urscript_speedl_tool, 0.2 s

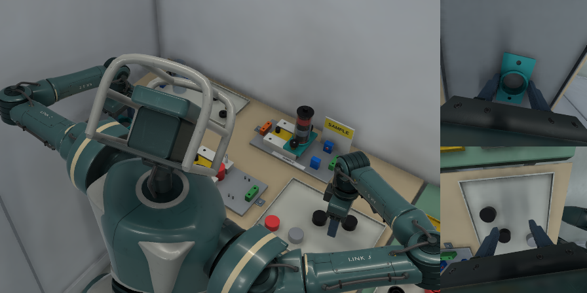R 305 1112 801, -1 100 -1, -46 -1 -89, 63. L -289 1172 1216, -2 100 1, -58 0 -82, 57. Base. Camera 1192, 1 72 69, 100 -1 0

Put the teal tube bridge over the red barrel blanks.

speedl(in_tool([0.000, 0.000, 0.000, 0.00, 0.00, 0.00]), a=5) # right
rq_move(109) # right
speedl(in_tool([0.033, -0.002, -0.067, 0.00, 0.02, 0.20]), a=5) # left
rq_move(143) # left
set_base([0.000, 0.000, 0.00])
